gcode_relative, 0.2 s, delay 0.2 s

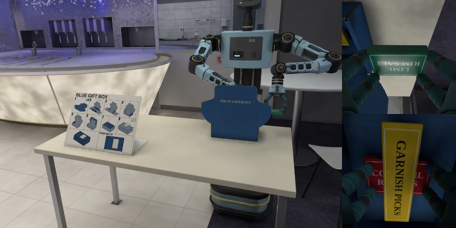R 435 1 31, 0 0 -100, 100 9 0, 66, tips 19 -40 131, 19 42 131, -19 41 131, -19 -41 131. L 388 203 147, 37 1 -93, -2 100 0, 69, tips 18 41 131, 19 -44 131, -19 -36 131, -19 33 131. Base. Camera 1896 192 612, -88 -35 -32, -36 93 -4

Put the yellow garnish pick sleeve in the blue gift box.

T1 G91 G1 X0.0 Y0.0 Z10.9 A0.0 B0.0 C0.0 S52.1
T1 M100 (thumb) 0.0 -1.3 0.0
T1 M100 (index) 0.0 1.5 0.0
T1 M100 (middle) 0.0 2.3 0.1
T1 M100 (ring) 0.0 -3.2 0.1
T2 G91 G1 X0.0 Y0.0 Z0.0 A0.0 B0.0 C0.0 S54.1
